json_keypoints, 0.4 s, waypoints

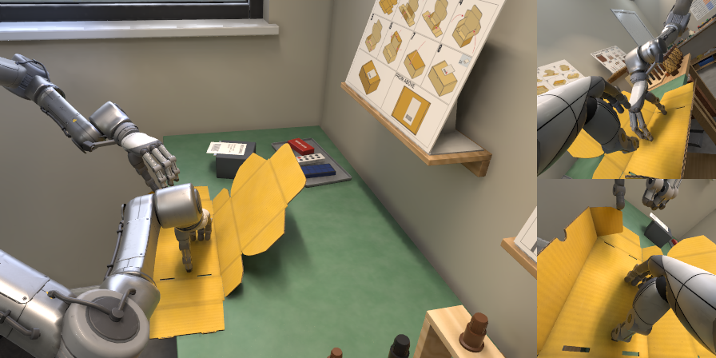R 539 18 817, 1 1 -100, 38 92 2, 91, tips 10 -2 134, 25 104 136, 6 106 135, -11 105 131. L 488 141 932, 33 -48 -81, -39 71 -59, 56, tips 13 -15 134, 25 -87 135, 7 -87 135, -11 -88 131. Base. Camera 446 -803 1495, 28 82 -51, 95 -30 3
{"right": {"points": [537.9, 16.9, 937.5, 518.0, -32.7, 816.6, 560.1, 69.5, 818.3], "thumb": [10.0, -2.1, 133.7], "index": [25.0, 103.7, 135.9], "middle": [6.5, 105.6, 135.0], "ring": [-11.1, 104.8, 131.3]}, "left": {"points": [448.4, 199.4, 1029.2, 473.5, 168.2, 909.9, 503.2, 114.4, 954.4], "thumb": [12.7, -14.9, 134.2], "index": [25.0, -87.0, 135.5], "middle": [6.7, -86.9, 135.1], "ring": [-11.0, -87.5, 131.1]}, "base": [0.0, 0.0, 0.000]}

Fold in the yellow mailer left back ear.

{"right": {"points": [539.5, 16.2, 927.6, 521.4, -26.6, 807.1, 557.8, 62.1, 808.2], "thumb": [10.9, 5.5, 134.1], "index": [24.9, 103.9, 136.1], "middle": [5.9, 107.1, 136.0], "ring": [-11.1, 104.6, 131.3]}, "left": {"points": [499.7, 239.9, 1022.2, 536.0, 205.7, 906.6, 544.4, 145.3, 952.2], "thumb": [13.0, -14.6, 134.3], "index": [25.0, -87.1, 135.5], "middle": [6.7, -87.0, 135.0], "ring": [-11.0, -87.3, 131.1]}, "base": [-0.1, -0.2, 0.000]}
